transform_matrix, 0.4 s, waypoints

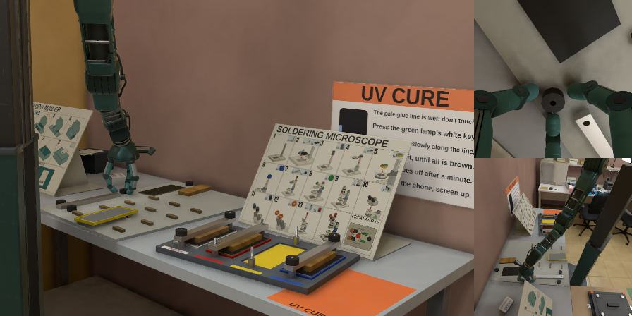R 118 486 23, 0 0 -100, -32 -95 0, 39, tips 0 -28 152, 24 14 152, -24 14 152. Base. Camera 237 -1385 467, 13 98 -18, 99 -13 2
matrix: 0.948 -0.319 -0.002 0.118 -0.319 -0.948 0.003 0.486 -0.003 -0.002 -1.000 0.023; gripper: 0.039; thumb: 0.000 -0.028 0.152; index: 0.024 0.014 0.152; middle: -0.024 0.014 0.152
base: 0.000 0.000 0.000

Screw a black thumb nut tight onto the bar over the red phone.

matrix: 0.948 -0.319 -0.003 0.118 -0.319 -0.948 0.003 0.486 -0.003 -0.002 -1.000 0.023; gripper: 0.026; thumb: 0.000 -0.020 0.152; index: 0.017 0.010 0.152; middle: -0.017 0.010 0.152
